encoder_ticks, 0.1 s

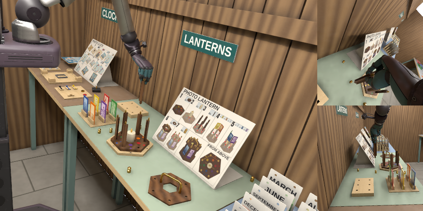R joints 1 52 20 98 102 -55 -44, 565 0 255, 1 -5 -100, 44 -90 5, 0, tips 15 35 124, 21 53 126, 6 44 70, -10 40 63, -19 36 59. Torso joints 976. Base. Camera -48 -1110 646, 51 78 -37, 86 -48 16
2064,2641,2271,3169,3204,1422,1549,0,15,35,124,21,53,126,6,44,70,-10,40,63,-19,36,59,976,0,0,2048

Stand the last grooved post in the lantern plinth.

2123,2573,2236,3251,3189,1475,1542,0,17,51,118,20,37,118,6,44,70,-10,41,63,-19,36,59,975,0,0,2048
